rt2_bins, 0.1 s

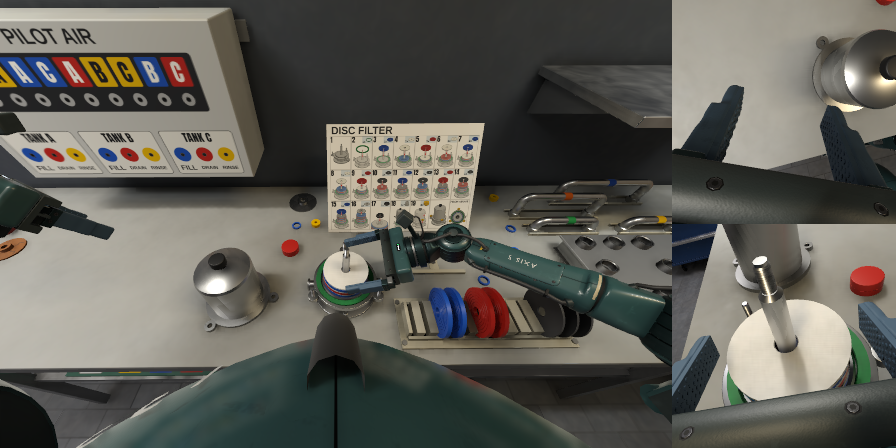R 412 -33 110, 1 94 -35, 100 0 1, 108. L 380 398 270, 38 -18 -91, -42 -91 0, 61. Base. Head 0 47. Camera 109 0 560, 68 0 -73, 0 -100 0

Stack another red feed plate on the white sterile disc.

0 126 115 135 117 128 128 4 128 128 128 128 128 128 115 128 128 128 128 128
